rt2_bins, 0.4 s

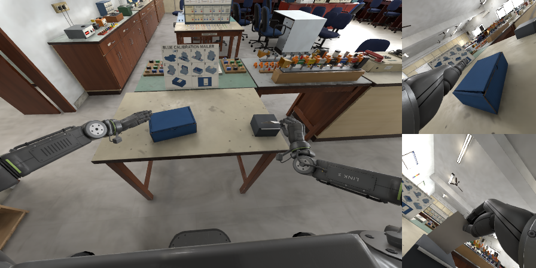R 524 -396 162, 90 -4 -42, 42 -2 91, 0, tips 13 37 104, 17 46 105, 4 45 105, -10 43 101, -24 42 92. L 580 237 113, 23 -35 -91, -78 49 -39, 24, tips 46 -87 63, 22 -118 85, 4 -129 86, -15 -121 82, -34 -103 71. Base. Head -4 50. Camera 130 -6 592, 64 -4 -77, -7 -100 0

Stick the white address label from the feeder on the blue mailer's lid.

0 147 192 132 128 128 137 253 128 128 128 128 128 128 128 128 128 128 128 128 128 128 128 168 135 111 160 120 64 181 128 128 128 128 128 128 128 128 128 128 128 128 128 128 128 128 128 128 128 128
